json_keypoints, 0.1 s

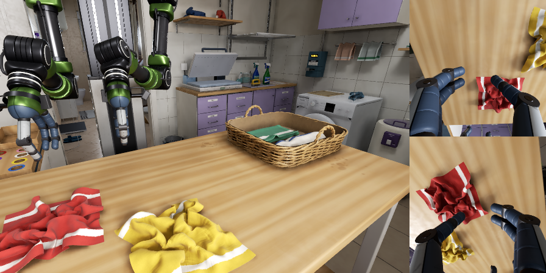R 505 -270 1041, 1 3 -100, -94 33 0, 46, tips 0 -31 145, 12 31 146, -12 31 146. L 507 -79 1042, 0 -3 -100, 99 -11 0, 46, tips 0 32 146, 12 -31 147, -12 -31 147. Base. Camera 1123 -159 1263, -81 46 -36, 50 87 0
{"right": {"points": [503.7, -274.0, 1160.9, 535.6, -280.6, 1040.9, 473.7, -259.0, 1041.1], "thumb": [0.0, -31.4, 145.0], "index": [11.5, 31.2, 146.5], "middle": [-11.5, 31.2, 146.5]}, "left": {"points": [506.9, -75.6, 1162.2, 539.6, -82.8, 1042.3, 473.7, -75.2, 1042.2], "thumb": [0.0, 32.4, 145.7], "index": [11.5, -31.2, 147.0], "middle": [-11.5, -30.9, 147.0]}, "base": [0.0, 0.0, 0.000]}

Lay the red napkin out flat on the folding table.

{"right": {"points": [505.9, -315.3, 1145.8, 538.5, -322.5, 1026.0, 478.2, -296.6, 1026.0], "thumb": [0.0, -31.7, 145.0], "index": [11.5, 31.0, 146.5], "middle": [-11.5, 31.8, 146.7]}, "left": {"points": [511.2, -122.0, 1147.6, 543.4, -131.7, 1027.8, 477.7, -122.7, 1027.8], "thumb": [0.0, 32.5, 145.7], "index": [11.5, -31.3, 146.9], "middle": [-11.5, -31.0, 147.0]}}
